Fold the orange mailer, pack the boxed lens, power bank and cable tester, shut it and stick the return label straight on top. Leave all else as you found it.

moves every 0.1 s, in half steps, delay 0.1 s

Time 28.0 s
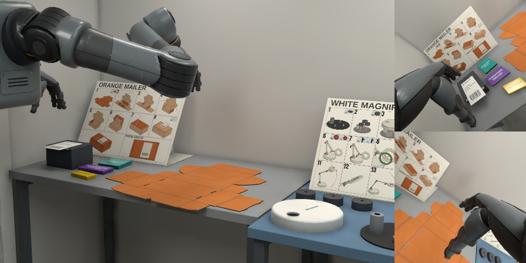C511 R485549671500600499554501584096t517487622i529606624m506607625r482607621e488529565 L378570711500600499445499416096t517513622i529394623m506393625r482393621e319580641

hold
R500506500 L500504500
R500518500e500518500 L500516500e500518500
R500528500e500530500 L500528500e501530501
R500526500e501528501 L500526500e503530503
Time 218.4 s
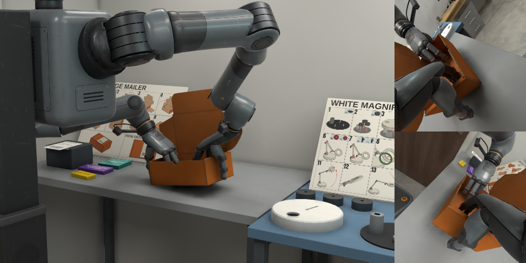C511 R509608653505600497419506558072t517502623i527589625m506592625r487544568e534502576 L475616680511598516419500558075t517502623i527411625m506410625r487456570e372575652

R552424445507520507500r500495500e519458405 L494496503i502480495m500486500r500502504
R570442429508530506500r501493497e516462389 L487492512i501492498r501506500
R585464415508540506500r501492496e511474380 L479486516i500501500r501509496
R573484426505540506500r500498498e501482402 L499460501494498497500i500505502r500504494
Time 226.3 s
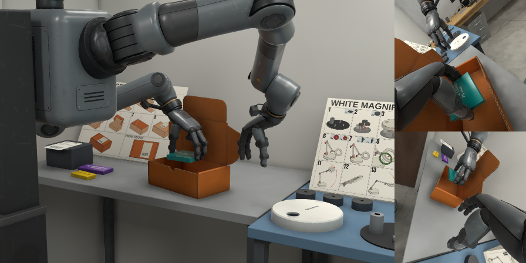C511 R538592627500600500451500587073t517502623i528591625m506592625r487540567e536490539 L495598668501600499415502552080t517503624i528406625m506406625r486457556e391570657

hold
L499500501
hold
hold
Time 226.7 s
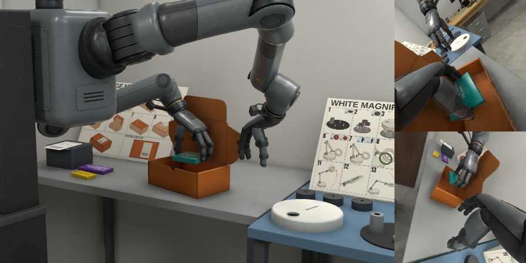C511 R538592627500600500451500587073t517502623i528591625m506592625r487540567e536490539 L497599667501600499415502553080t517503624i528406625m506406625r486457556e395569656

hold
L494504497500512500500
L489514497500524500500
L490532498500522500500
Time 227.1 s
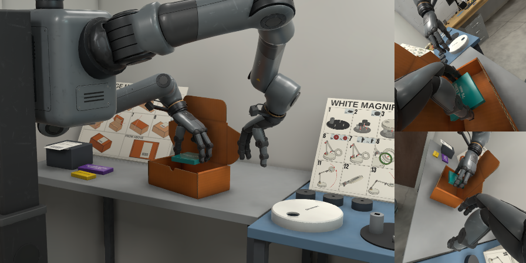C511 R538592627500600500451500587073t517502623i528591625m506592625r487540567e536490539 L497599667502600499418502558080t517503624i528406625m506406625r486457556e395569657

L494552500500514500500
L497566500
L499568499
L500556500
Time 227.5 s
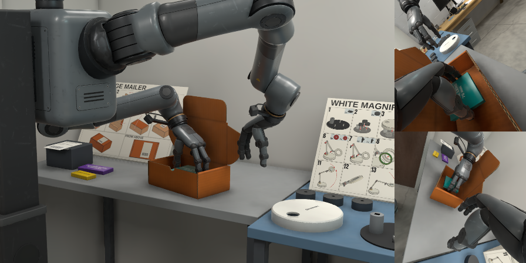C511 R538592627500600500451500587073t517502623i528591625m506592625r487540567e536490539 L496612667501600499424502565080t517503624i528406625m506406625r486457556e395569656

L500540500
L500526500
L500518500
hold
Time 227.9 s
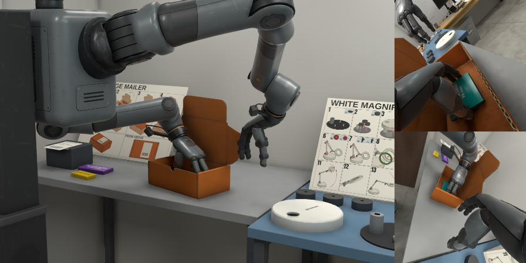C511 R538592627500600500451500587073t517502623i528591625m506592625r487540567e536490539 L496619667502600499424502565080t517503624i528406625m506406624r486457556e396570655

hold
hold
L501502501500500500500
hold
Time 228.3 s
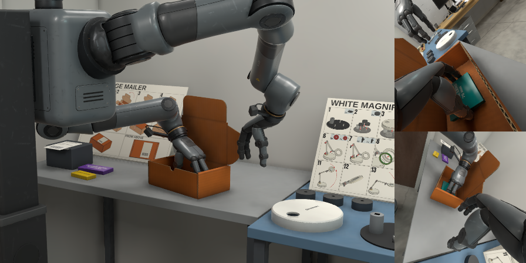C511 R538592627500600500451500587073t517502623i528591625m506592625r487540567e536490539 L496619667502600499424502565080t517503624i528406625m506406624r486457556e396570654

L501502501
hold
L500500500
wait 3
Lt501490501
Lt501495501i500502500m500502500
Lt500501500i500499500m500499500
hold
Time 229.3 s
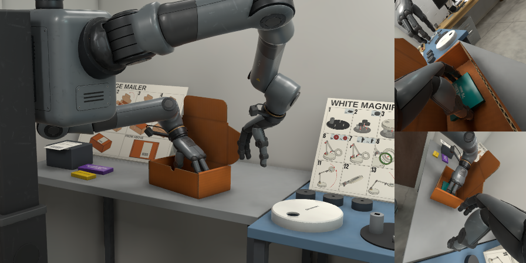C511 R538592627500600500451500587073t517502623i528591625m506592625r487540567e536490539 L496619667502600499424502565083t517505624i528405625m506405624r486457556e396570655

Lt500501500i500498500m500498500
Lt500502500i500498500m500498500
Lt500503499i500497500m500496500
Lt500507498i501494500m500490500r500501504
Lm500490500r500503506
Li501495499m500491500r500502508
Lt500501500i500497499m500498500
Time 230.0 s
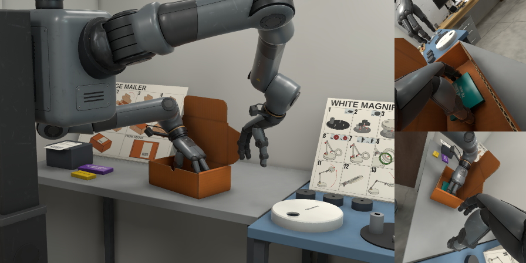C511 R538592627500600500451500587073t517502623i528591625m506592625r487540567e536490539 L496619667502600499424502565096t517511622i529398625m506396625r487459559e396570655

Lr500500504
Lr500500503
Lm500501500
hold
L499490499
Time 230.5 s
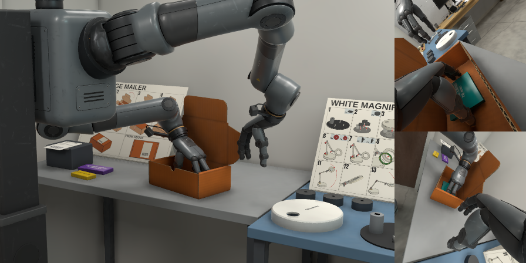C511 R538592627500600500451500587073t517502623i528591625m506592625r487540567e536490539 L496619667502600499424502565096t517512622i529395624m506393625r487460566e396570655

L496476498500500503500
L493454498
L495426494501500501500
L485410495501496501500
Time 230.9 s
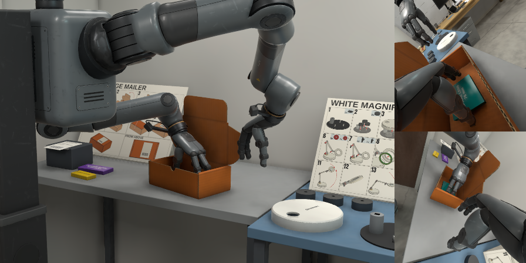C511 R538592627500600500451500587073t517502623i528591625m506592625r487540567e536490539 L496614666501600499424501565096t517512622i529395624m506394625r487460567e395570656

L472408501503492503500
L454432515501480501500
L436466531500462500500
L423490543500450500500
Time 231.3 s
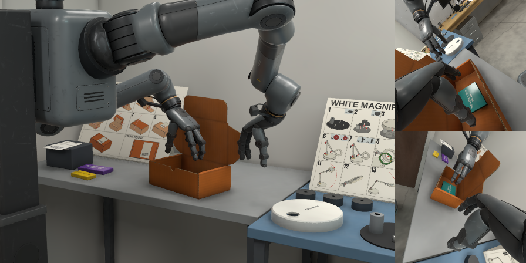C511 R538592627500600500451500587073t517502623i528591625m506592625r487540567e536490539 L489595668500600501419500558096t517512622i529395624m506394625r487460567e389569658

L414498551500446500500e415526466
L409500552499446499500e420522459
L409502552500446500500e421516458
L412502552500448500500e431512457
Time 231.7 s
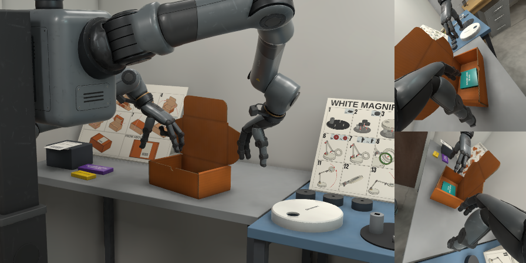C511 R538592627500600500451500587073t517502623i528591625m506592625r487540567e536490539 L471594679501600500402501522096t517512622i529395624m506394625r487460567e371575651

L414500551500448500500
L412500552500448500500
L409500555503446500500
L408500556503446500500
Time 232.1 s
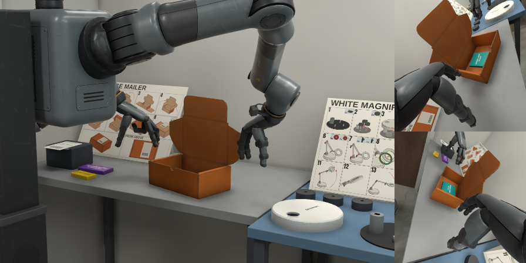C511 R538592627500600500451500587073t517502623i528591625m506592625r487540567e536490539 L451594691501600500402501481096t517512622i529395624m506394625r487460567e357577642

L411500556500448500500
L411502556500448500500e481506458
L411502556501446499500
L424516547501446499500
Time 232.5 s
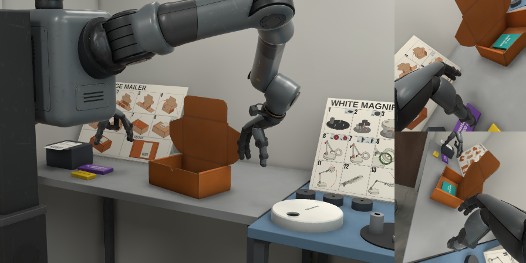C511 R538592627500600500451500587073t517502623i528591625m506592625r487540567e536490539 L430595703501600501418501443096t517512622i529395624m506394625r487460567e349577632

L442538534500448500500
L464550519501456501500
L485550508501468501500
L499536501500482500500
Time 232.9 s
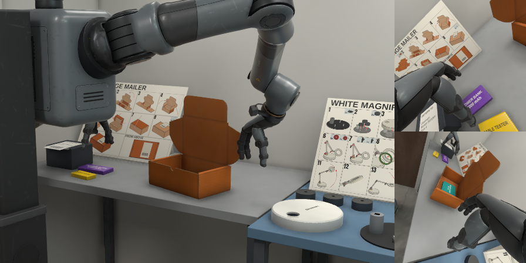C511 R538592627500600500451500587073t517502623i528591625m506592625r487540567e536490539 L416602711501600501446502416096t517512622i529395624m506394625r487460567e349580623

hold
hold
L500504500i500502501
L497522500t500494501i499509501m500506500
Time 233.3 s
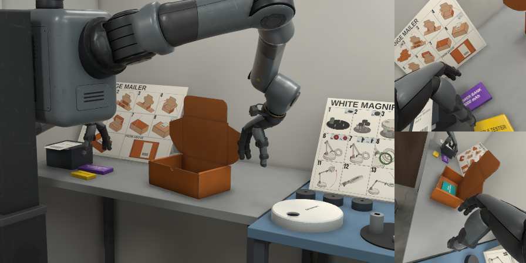C511 R538592627500600500451500587073t517502623i528591625m506592625r487540567e536490539 L416606711501600501453502412096t517512622i529395624m506394625r487460567e351581620

L494540497t500489501i499515501m500512500
L494548497500498500500t500490501m500512500
L496548498t500489500i500503499m500512500
L499544499t500495500i500503500m500505500
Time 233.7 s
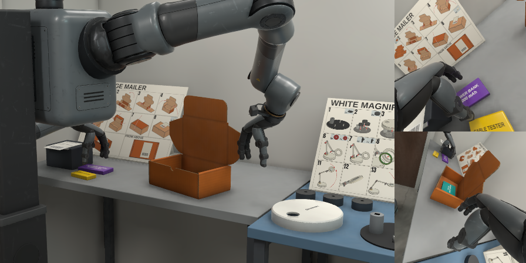C511 R538592627500600500451500587073t517502623i528591625m506592625r487540567e536490539 L415614711501600501453502412079t517502623i528409625m506404625r487460567e351581618

L500538500t500495500m500505500
L500520500t500493500i500505500r500500499
Lt500498500i500501500m500502500r500500501
Lt500494500i500501500m500502500r500500499
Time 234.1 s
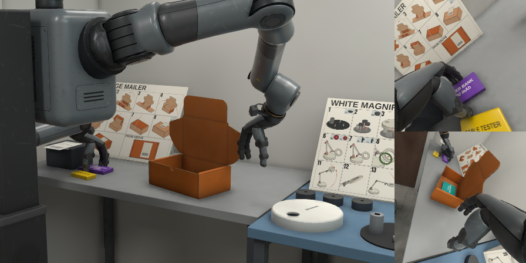C511 R538592627500600500451500587073t517502623i528591625m506592625r487540567e536490539 L415621711501600501453501412069t517497623i527412625m506411625r487460567e351581616

Lt500499500i500499500m500499500r500500501
Lt500496500i500503500m500503500
Lt500494500i500504500m500505500
Li500505500
Lt500494500i500505500m500505500
